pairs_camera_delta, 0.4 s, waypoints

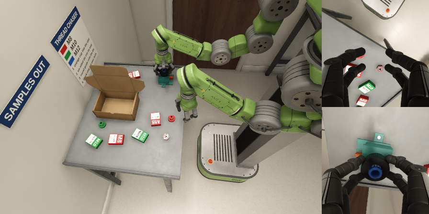R 19 -210 1045, 7 52 85, -99 10 2, 38, tips 19 -27 146, 18 27 146, -18 27 146, -18 -27 146. L 115 27 818, 7 52 85, 39 77 -50, 38, tips 18 27 146, 18 -27 146, -18 -28 147, -18 28 147. Camera 1703, -7 -52 -85

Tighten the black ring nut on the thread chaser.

R: position x=+0 y=+0 z=+0 rotation rx=+3.1 ry=+26.1 rz=+42.4 grip=-15 thumb thumb_x=+0 thumb_y=+5 thumb_z=-1 index index_x=+0 index_y=-7 index_z=-2 middle middle_x=+0 middle_y=-7 middle_z=-2 ring ring_x=+0 ring_y=+8 ring_z=-2 | L: position x=+0 y=+0 z=+0 grip=+1 thumb thumb_x=+0 thumb_y=+0 thumb_z=+0 index index_x=+0 index_y=+0 index_z=+0 middle middle_x=+0 middle_y=+0 middle_z=+0
